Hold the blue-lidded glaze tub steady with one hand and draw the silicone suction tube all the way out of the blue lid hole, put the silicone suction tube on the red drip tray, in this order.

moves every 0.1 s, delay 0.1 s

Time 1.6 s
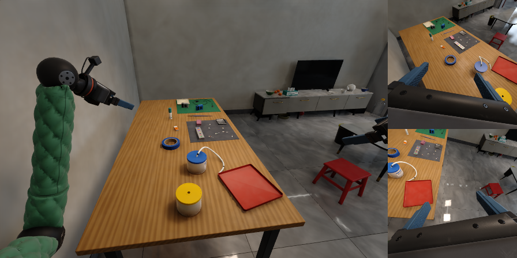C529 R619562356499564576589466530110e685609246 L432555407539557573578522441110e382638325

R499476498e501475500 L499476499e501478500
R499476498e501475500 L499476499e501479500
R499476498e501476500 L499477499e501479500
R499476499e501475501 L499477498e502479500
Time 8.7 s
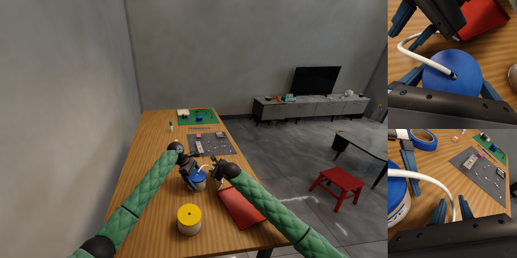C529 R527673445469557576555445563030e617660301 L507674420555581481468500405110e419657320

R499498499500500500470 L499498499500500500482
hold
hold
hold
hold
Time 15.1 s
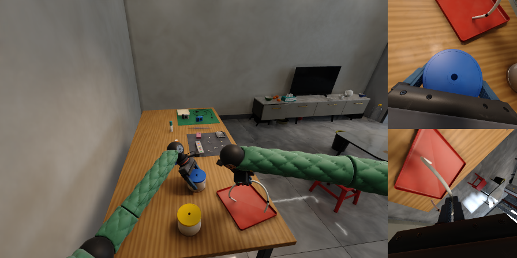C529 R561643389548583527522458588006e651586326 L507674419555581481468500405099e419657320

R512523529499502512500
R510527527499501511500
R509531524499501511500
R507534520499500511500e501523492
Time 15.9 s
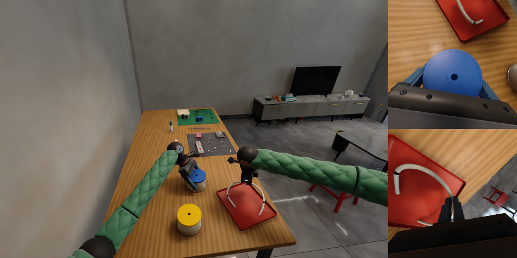C529 R570670410520595522537472588006e655597317 L507674419555581481468500405099e418658320

R500526503499500507500
R499517501500500505500
R499508500500500503500
hold
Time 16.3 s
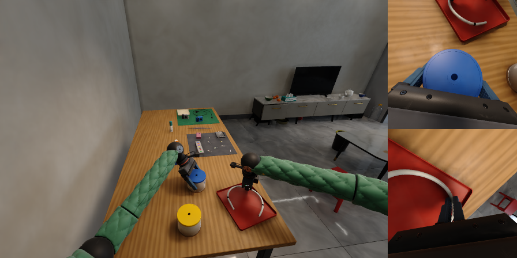C529 R570680412511597522539475589006e655601315 L507674419555581481468500405099e418657320

hold
R499498499
R500498499500500500512 L499498499500500500511
hold
R499498499
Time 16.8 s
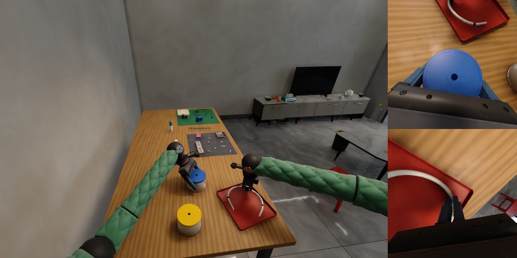C529 R570680412511597522540476589018e655601315 L507674419555581481468500405110e418657320

hold
hold
hold
R498487496 L493488502
R497475494 L486478504
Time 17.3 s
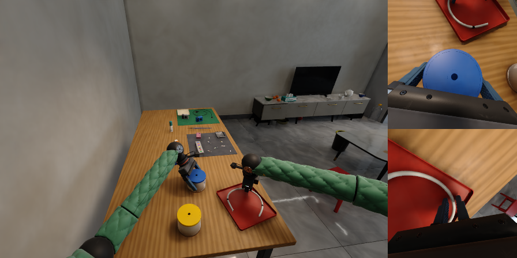C529 R570679411511597521540476589018e655600315 L506673420555581481468499405110e418657320

R496466491501503502500 L482472505
R495465489502506504500 L481473504
R496464487503508507500 L479470505
R496463487504510509500 L477465507
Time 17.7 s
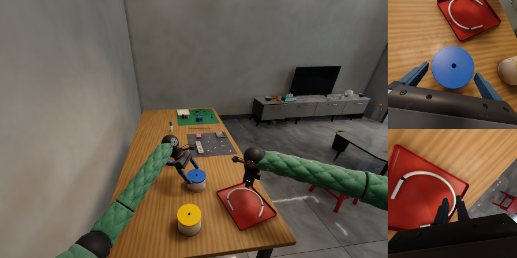C529 R568665408507597524547476585018e660596312 L498662422555581481468500405110e414653324

R496462486504512510500 L476462507e480475518
R495464487504511510500e511492490 L477465506e476473518
R497476491503507506500 L482476505
R498489496 L493490501
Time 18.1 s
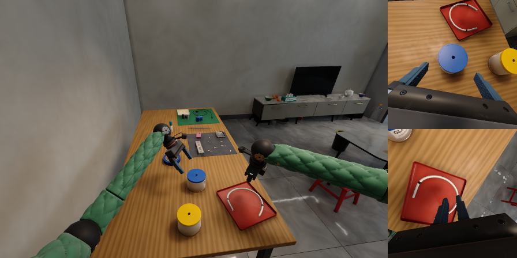C529 R567652403499596529561478576018e664593308 L490649425555582481468500405110e406646328

hold
hold
hold
hold
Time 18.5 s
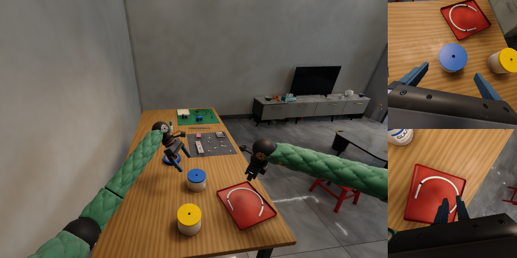C529 R567651403498596529562478576018e665592306 L490648425555581481468499405110e405645329

hold
hold
L499499498
R499498499
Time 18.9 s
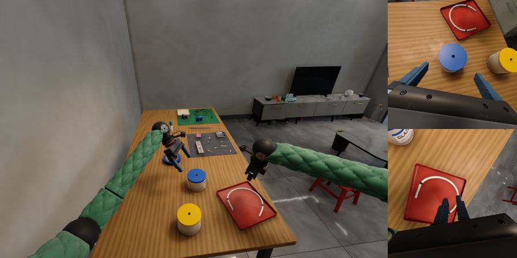C529 R567651403498596529562478576018e665592307 L490648425555581481468500405110e405645329

hold
L499498499
hold
hold
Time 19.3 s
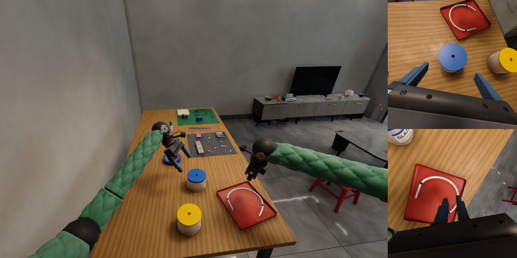C529 R567651403498596529562478576018e665592307 L490648425555581481468500405110e405645328

done
